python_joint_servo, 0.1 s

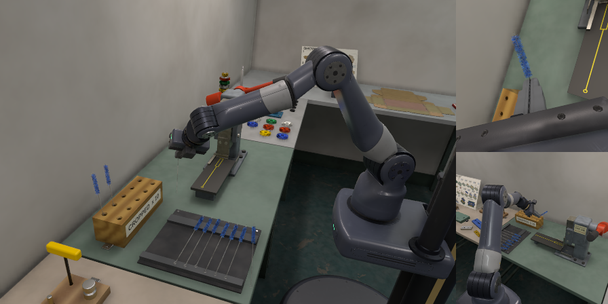R joints -21 47 64 -46 56 108, 686 103 165, 51 -44 -74, -82 -51 -26, 1. Torso joints 462. Base. Camera 330 963 660, 20 -87 -46, -96 -26 6
arm.servo_j([-0.373, 0.823, 1.121, -0.803, 0.971, 1.880])
arm.gripper.move(0.001)
torso.move(0.462)
base.move(0.000, 0.000, 0.000)

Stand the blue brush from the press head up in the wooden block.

arm.servo_j([-0.435, 0.863, 1.084, -0.957, 0.978, 1.931])
arm.gripper.move(0.000)
